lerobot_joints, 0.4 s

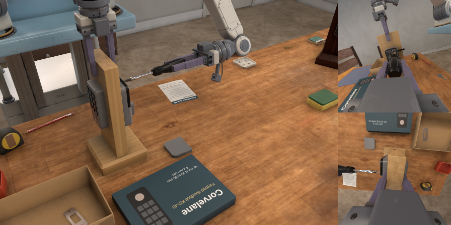R joints -25 31 87 0 63 25, 709 12 285, 0 0 -100, 0 -100 0, 35. L joints 34 68 82 60 106 -163, 690 221 225, 0 -100 0, -99 0 -16, 33. Torso joints 726. Camera 1365 -194 649, -69 41 -60, 52 86 -1
{"right_j1.pos": -24.6, "right_j2.pos": 30.7, "right_j3.pos": 86.9, "right_j4.pos": 0.1, "right_j5.pos": 62.6, "right_j6.pos": 24.6, "right_grip.pos": 44, "left_j1.pos": 34.3, "left_j2.pos": 67.7, "left_j3.pos": 81.8, "left_j4.pos": 59.7, "left_j5.pos": 106.4, "left_j6.pos": -163.4, "left_grip.pos": 41, "t1.pos": 726.5}

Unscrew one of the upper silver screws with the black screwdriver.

{"right_j1.pos": -24.7, "right_j2.pos": 31.1, "right_j3.pos": 87.4, "right_j4.pos": 0.1, "right_j5.pos": 61.7, "right_j6.pos": 24.6, "right_grip.pos": 31, "left_j1.pos": 32.4, "left_j2.pos": 66.6, "left_j3.pos": 85.0, "left_j4.pos": 61.1, "left_j5.pos": 104.8, "left_j6.pos": -166.3, "left_grip.pos": 29, "t1.pos": 726.1}
